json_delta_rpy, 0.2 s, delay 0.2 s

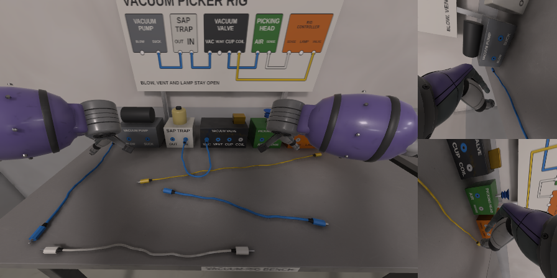R 644 -284 100, 8 -69 -72, 100 7 4, 9, tips 15 30 124, 15 64 125, 6 43 74, -10 40 66. L 619 365 100, -1 70 -72, -100 -6 -4, 9, tips 15 -30 124, 15 -64 126, 6 -44 74, -10 -40 66. Base. Head 0 31. Camera 216 1 377, 86 0 -52, 0 -100 0

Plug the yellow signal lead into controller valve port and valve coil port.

{"base": {"forward": -0.8, "left": -27.3, "turn_left": 0.9}}
